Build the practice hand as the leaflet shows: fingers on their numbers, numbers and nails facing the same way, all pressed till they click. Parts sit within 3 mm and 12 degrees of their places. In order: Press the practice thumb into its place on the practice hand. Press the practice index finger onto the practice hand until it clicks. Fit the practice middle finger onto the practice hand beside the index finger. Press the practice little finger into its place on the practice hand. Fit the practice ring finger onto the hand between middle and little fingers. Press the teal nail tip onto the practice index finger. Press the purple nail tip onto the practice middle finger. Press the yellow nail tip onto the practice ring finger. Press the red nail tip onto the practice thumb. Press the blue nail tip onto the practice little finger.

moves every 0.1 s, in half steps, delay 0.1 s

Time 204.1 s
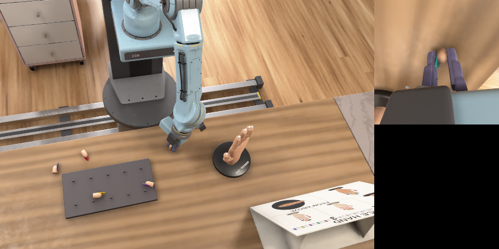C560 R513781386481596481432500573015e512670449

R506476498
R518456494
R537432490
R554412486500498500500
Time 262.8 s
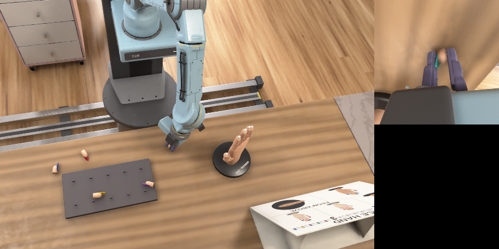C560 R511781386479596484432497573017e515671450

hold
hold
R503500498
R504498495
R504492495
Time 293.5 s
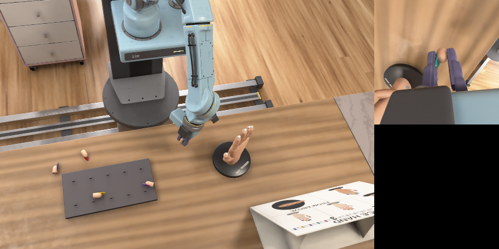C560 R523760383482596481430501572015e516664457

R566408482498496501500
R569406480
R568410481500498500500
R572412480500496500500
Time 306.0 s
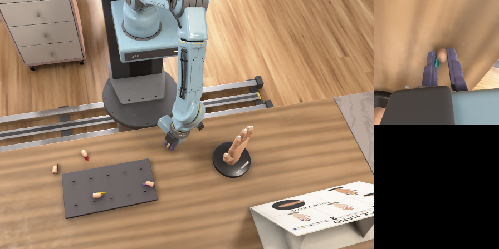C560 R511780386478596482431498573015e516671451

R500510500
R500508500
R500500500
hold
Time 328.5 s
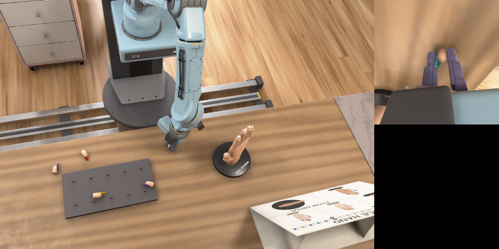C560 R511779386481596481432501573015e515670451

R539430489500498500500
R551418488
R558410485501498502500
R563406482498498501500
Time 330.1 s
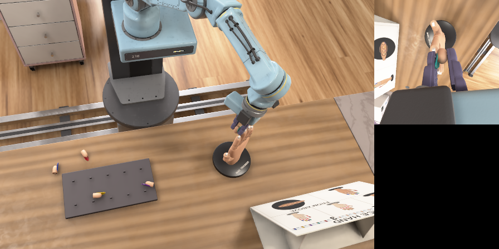C560 R558721373482596480428501570015e529675456

hold
hold
R486502505
R467506509
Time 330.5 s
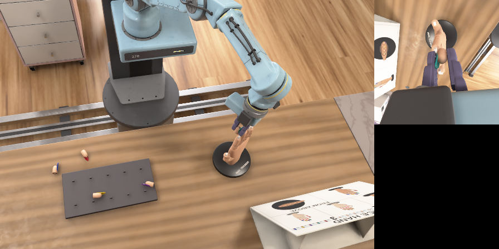C560 R558722373482596480428501569015e529676456

R444518515
R428536520501502502500
R416554523501504502500
R411570524
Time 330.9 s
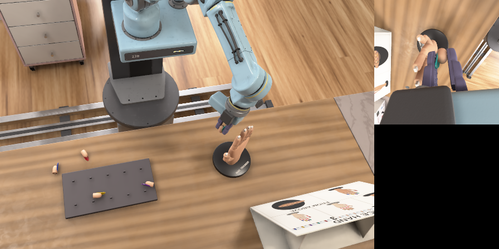C560 R545727377481596480429501570015e524666461

R411584524501502502500
R417592525501504502500
R424598520e475500486
R430600519500502500500
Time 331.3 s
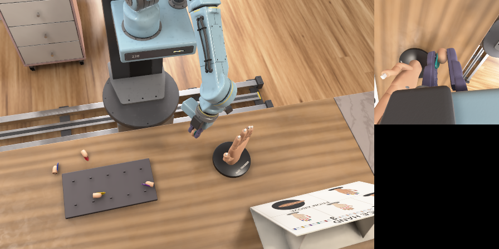C560 R526747382480596481431500572015e518660463

R438602517500502500500
R448606517501504502500
R463592510
R473578507
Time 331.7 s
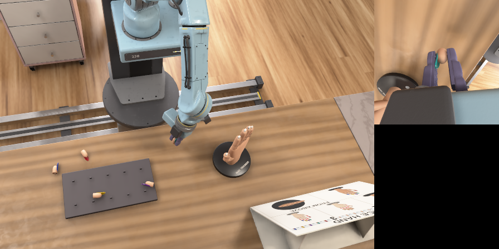C560 R513769386479596482432499573015e515664457

R486550505
R495530504
hold
R500502500
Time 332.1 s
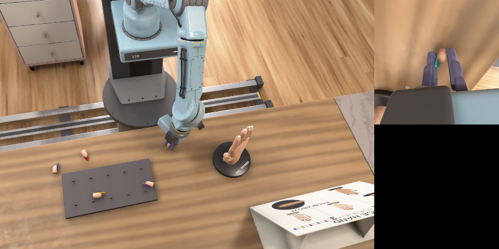C560 R511779386479596482432499574015e516670452

hold
R500500500
R500500500502500499500
R500502500
R499506498504500499500
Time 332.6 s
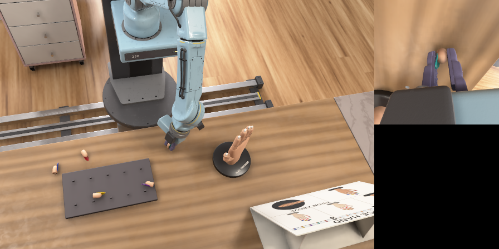C560 R511779386479596482432499574015e516670452

R500508500
R500510500
R500510500
R500510500
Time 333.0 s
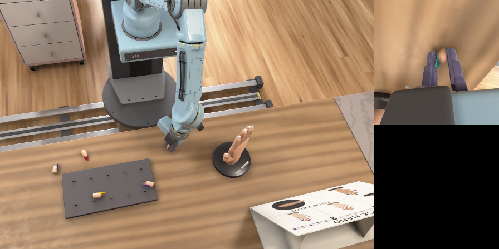C560 R511781386479597484432498573015e515672450

R500500500
hold
hold
hold
hold
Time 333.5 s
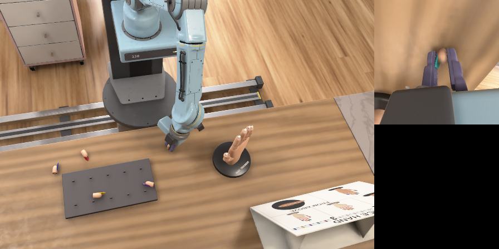C560 R511781386479597484432498573015e516672450

hold
R500500500500500500510
R500500500500500500509
hold
hold
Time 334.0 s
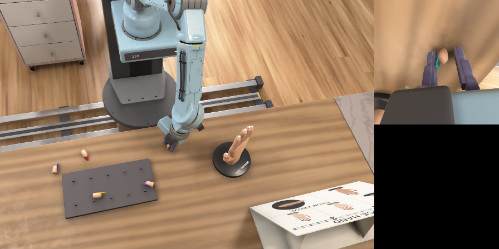C560 R511781386479597484432498573024e516672450

R499500498
R502500496
R505496494
R505488496
R502476499
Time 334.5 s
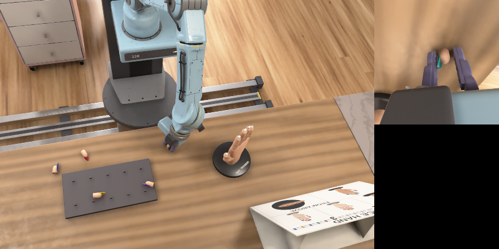C560 R511781386479597484432498574024e516672450

R498462501497500500500
R498456501497498500500
R500464503496496498500
R500478503
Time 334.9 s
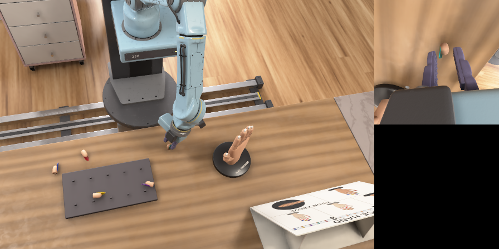C560 R511773386480596483432499573024e514667453

R498492501499498498500
R500498500
hold
hold
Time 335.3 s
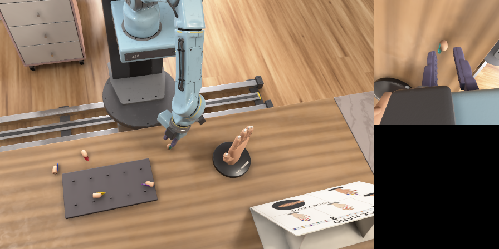C560 R511770386481596481430501572024e513665455

R502506499500502500500
R500514497
R500526497
R500536500500502500500
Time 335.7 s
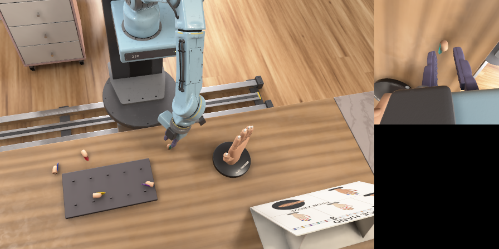C560 R511772386481596481431501572024e514666454

R500538500
R500530500
R498520501
R500512503
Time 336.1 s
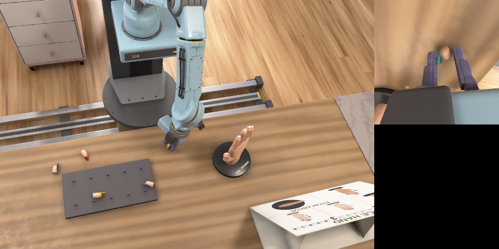C560 R511779386481596481432501573024e515670451

hold
hold
hold
R499500498500500500476
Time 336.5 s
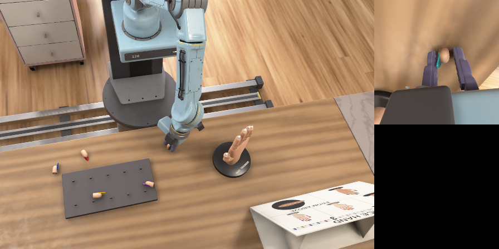C560 R511781386481596481432501573024e516671451

hold
R500500500
hold
hold
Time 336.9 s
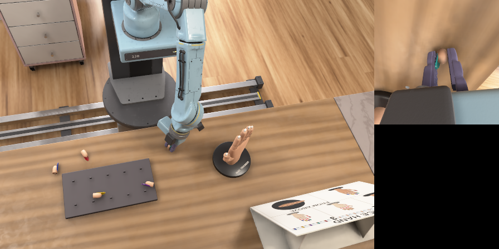C560 R511781386481596481432501573015e516671451

hold
R500498500
R500492500
R506478498
R516460496
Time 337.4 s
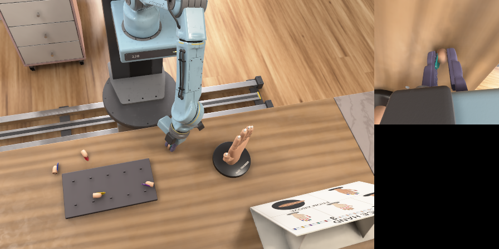C560 R511779386481596481432501573015e515671451

R531440492500498500500
R546424489
R558412485500498500500
R563408484500496500500
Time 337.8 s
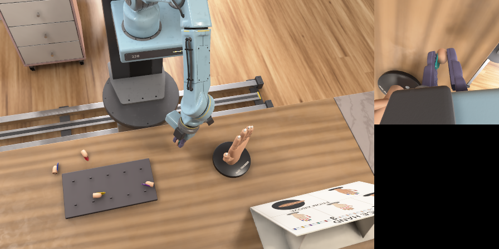C560 R519765384481596481431501572015e516666456

R564406483
R566406482498498501500
R569406480498498501500
R569408480500496500500
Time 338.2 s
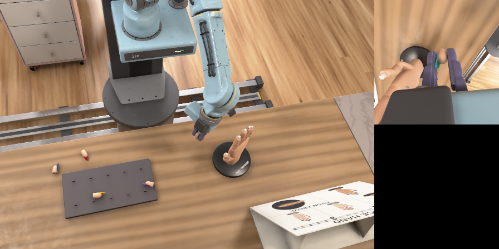C560 R534745380481596480429501571015e519662461

R572410480
R575418481500498500500
R569436480
R560456481498498501500
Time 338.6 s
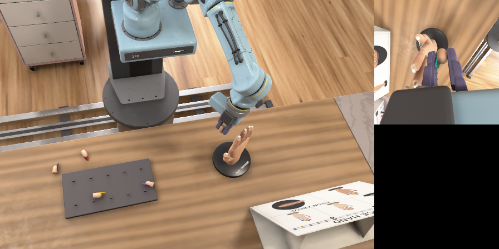C560 R550725376482596480428501569015e524666461

R547478486
R530496491500498500500
R514504495
hold
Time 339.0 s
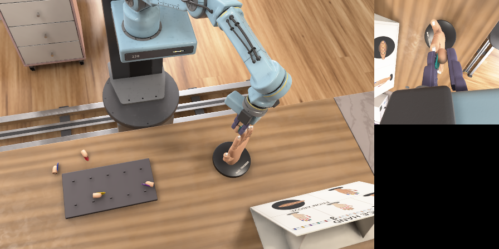C560 R558721374481596480427500568015e529675457

R502500499
hold
hold
R486504505
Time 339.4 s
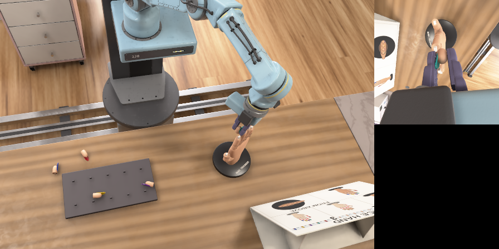C560 R559721373482596480427501568015e530676456

R470512509
R446526514500502500500
R430546519
R420564523501502502500
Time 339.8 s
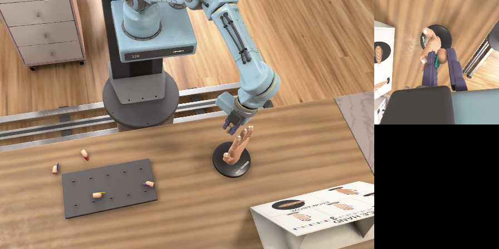C560 R550726375481596480428501569015e527669459

R418578522501502502500
R419590521501504502500
R424592520
R426594521501502502500
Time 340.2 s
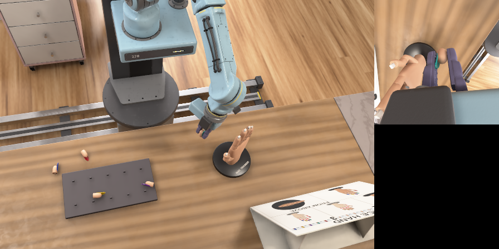C560 R532744380480596480429500570015e520662462

R428598520503504500500
R434600518e481518470
R438598517500502500500
R452584512500502500500
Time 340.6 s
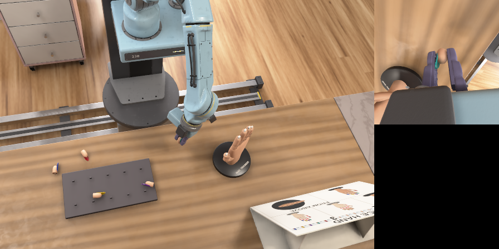C560 R517765384480596482431499572015e516664458

R470568509
R484544504
R492524503
R498508501
